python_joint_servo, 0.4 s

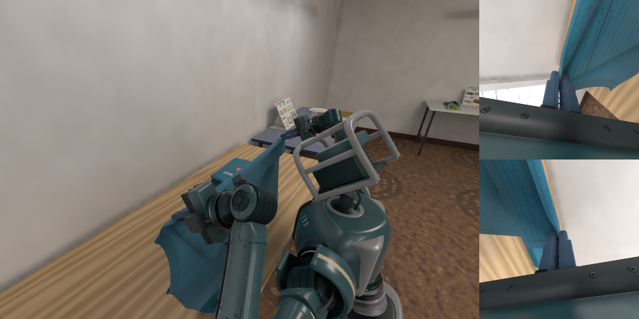R joints 146 72 -74 130 -83 100 -32, 327 -279 1191, 87 0 -50, 50 0 87, 4. L joints 142 83 -71 125 -84 99 -48, 331 349 1191, 86 -1 -50, -50 0 -86, 4. Torso joints 246. Base. Camera 10 640 1530, 46 -78 -43, -86 -51 1
right.servo_j([2.556, 1.264, -1.298, 2.269, -1.447, 1.744, -0.560])
right.gripper.move(0.004)
left.servo_j([2.482, 1.451, -1.244, 2.182, -1.465, 1.734, -0.831])
left.gripper.move(0.004)
torso.move(0.246)
base.move(0.000, 0.000, 0.000)

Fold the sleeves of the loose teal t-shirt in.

right.servo_j([2.434, 1.270, -1.362, 2.266, -1.532, 1.664, -0.576])
right.gripper.move(0.001)
left.servo_j([2.368, 1.453, -1.311, 2.185, -1.539, 1.641, -0.840])
left.gripper.move(0.003)
